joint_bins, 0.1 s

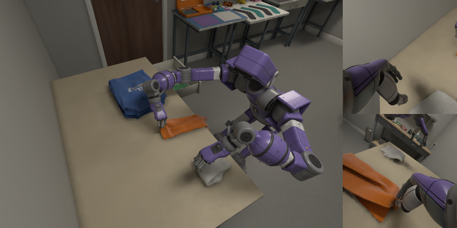R joints 123 32 -65 61 106 -86 -56, 639 -137 853, 0 0 -100, 8 100 0, 1, tips 16 41 123, 20 56 125, 4 57 125, -12 51 122. L joints 131 56 -67 104 70 -78 37, 618 216 947, 14 -2 -99, -98 17 -14, 43, tips 15 -18 124, 21 -76 126, 4 -76 126, -13 -76 122. Torso joints 220. Base. Camera 952 510 1697, -34 -59 -73, -88 48 2

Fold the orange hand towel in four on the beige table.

130 130 129 133 128 128 136 0 128 128 128 128 128 128 128 128 128 128 128 128 128 128 128 128 128 128 128 114 128 128 128 128 128 128 128 128 128 128 128 128 128 128 128 128
